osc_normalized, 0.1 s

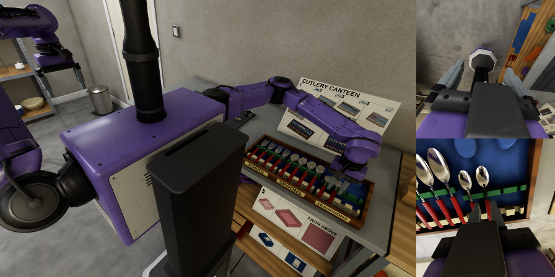R -342 -460 920, 0 -5 -100, -100 -1 0, 25. L 522 39 1182, 0 0 -100, 0 -100 0, 94. Base. Camera -304 209 1486, 52 -60 -60, -74 -67 3

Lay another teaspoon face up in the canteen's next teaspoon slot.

[0.131, -0.035, 0.022, 0.000, 0.000, 0.000, 0.47, 0.000, 0.000, 0.000, 0.000, 0.000, 0.000, -1.00, 0.000, 0.000, 0.000]
